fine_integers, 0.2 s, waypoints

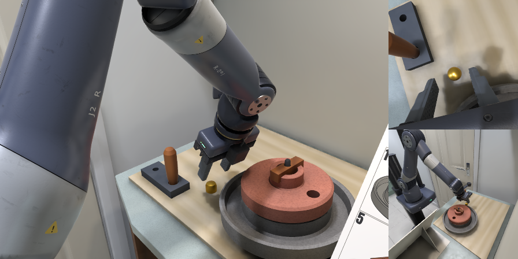R 484 221 72, 0 45 -89, 100 -4 -2, 46. Base. Camera 101 -286 486, 50 74 -45, 81 -59 -7
48437,22093,7197,-20042,-19135,-4504,4641,0,0,0

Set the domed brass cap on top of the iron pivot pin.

48447,22750,4957,-19955,-19210,-4476,4641,-1,0,0
